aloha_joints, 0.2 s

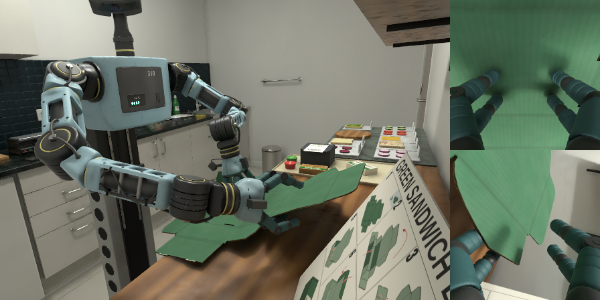R joints 48 33 -50 55 131 -42 -97, 681 -152 987, 56 79 -27, 0 32 95, 62, tips 18 -40 131, 19 38 131, -19 38 131, -19 -38 131. L joints 54 19 -78 94 43 -86 -19, 472 19 885, 25 0 -97, 0 100 0, 60, tips 18 39 130, 19 -38 130, -19 -38 131, -19 38 131. Torso joints 770. Base. Camera 860 -671 1247, -52 81 -25, 85 53 -6
[0.950, 0.331, -1.355, 1.634, 0.749, -1.509, -0.334, 0.54, 0.018, 0.039, 0.130, 0.019, -0.038, 0.130, -0.019, -0.038, 0.131, -0.019, 0.038, 0.131, 0.842, 0.576, -0.872, 0.959, 2.287, -0.729, -1.688, 0.56, 0.018, -0.040, 0.131, 0.019, 0.038, 0.131, -0.019, 0.038, 0.131, -0.019, -0.038, 0.131, 0.770, 0.000, 0.000, 0.000]

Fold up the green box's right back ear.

[0.938, 0.332, -1.367, 1.623, 0.733, -1.486, -0.331, 0.53, 0.019, 0.038, 0.131, 0.019, -0.038, 0.131, -0.019, -0.038, 0.131, -0.019, 0.037, 0.131, 0.878, 0.643, -0.820, 0.994, 2.381, -1.051, -1.617, 0.53, 0.018, -0.037, 0.131, 0.019, 0.038, 0.131, -0.019, 0.038, 0.131, -0.019, -0.038, 0.131, 0.769, 0.000, 0.000, 0.000]
